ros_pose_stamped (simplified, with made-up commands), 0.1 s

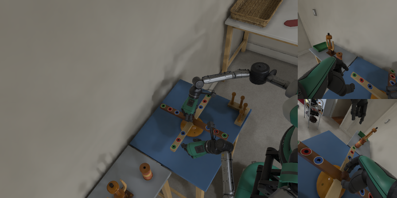R 599 -66 119, 0 0 -100, 13 99 0, 28, tips 15 25 124, 24 68 125, 6 68 125, -10 40 65, -21 39 59. L 534 146 233, 45 -45 -77, -71 -71 0, 28, tips 16 -17 125, 16 -77 126, 7 -43 74, -10 -40 66, -21 -39 59. Base. Camera 314 674 1401, 36 -48 -80, -89 -43 -15
right_pose: {position: {x: 0.5991, y: -0.0663, z: 0.1187}, orientation: {x: -0.064, y: -0.998, z: 0.000, w: 0.002}}
right_gripper: {position: 0.0280}
right_thumb: {thumb_x: 0.0148, thumb_y: 0.0249, thumb_z: 0.1241}
right_index: {index_x: 0.0240, index_y: 0.0679, index_z: 0.1252}
right_middle: {middle_x: 0.0063, middle_y: 0.0679, middle_z: 0.1255}
right_ring: {ring_x: -0.0097, ring_y: 0.0398, ring_z: 0.0654}
right_little: {little_x: -0.0213, little_y: 0.0391, little_z: 0.0593}
left_pose: {position: {x: 0.5343, y: 0.1458, z: 0.2328}, orientation: {x: 0.869, y: -0.359, z: 0.315, w: 0.131}}
left_gripper: {position: 0.0278}
left_thumb: {thumb_x: 0.0155, thumb_y: -0.0173, thumb_z: 0.1245}
left_index: {index_x: 0.0156, index_y: -0.0767, index_z: 0.1259}
left_middle: {middle_x: 0.0065, middle_y: -0.0435, middle_z: 0.0739}
left_ring: {ring_x: -0.0098, ring_y: -0.0402, ring_z: 0.0658}
left_little: {little_x: -0.0214, little_y: -0.0388, little_z: 0.0594}
base: {forward: 0.0000, left: 0.0000, turn_left: 0.000}

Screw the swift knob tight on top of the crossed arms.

right_pose: {position: {x: 0.5986, y: -0.0649, z: 0.1180}, orientation: {x: 0.132, y: -0.991, z: -0.005, w: 0.002}}
right_gripper: {position: 0.0216}
right_thumb: {thumb_x: 0.0147, thumb_y: 0.0264, thumb_z: 0.1241}
right_index: {index_x: 0.0240, index_y: 0.0639, index_z: 0.1252}
right_middle: {middle_x: 0.0063, middle_y: 0.0629, middle_z: 0.1255}
right_ring: {ring_x: -0.0097, ring_y: 0.0399, ring_z: 0.0656}
right_little: {little_x: -0.0206, little_y: 0.0391, little_z: 0.0586}
left_pose: {position: {x: 0.5343, y: 0.1460, z: 0.2328}, orientation: {x: 0.869, y: -0.359, z: 0.316, w: 0.131}}
left_gripper: {position: 0.0279}
left_thumb: {thumb_x: 0.0156, thumb_y: -0.0173, thumb_z: 0.1245}
left_index: {index_x: 0.0156, index_y: -0.0770, index_z: 0.1259}
left_middle: {middle_x: 0.0057, middle_y: -0.0436, middle_z: 0.0734}
left_ring: {ring_x: -0.0098, ring_y: -0.0402, ring_z: 0.0651}
left_little: {little_x: -0.0212, little_y: -0.0388, little_z: 0.0595}
